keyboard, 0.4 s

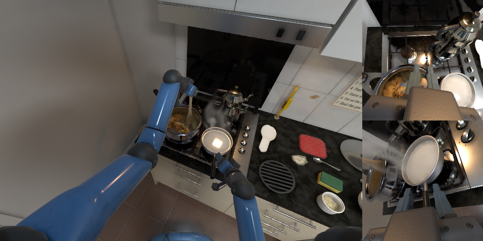R 197 711 355, -8 57 82, 76 56 -32, 42. L 63 546 648, 43 74 52, 77 0 -64, 14. Base. Head 0 50. Camera 911, 0 77 64, 100 0 0

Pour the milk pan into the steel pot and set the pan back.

L> a56 w32 x13
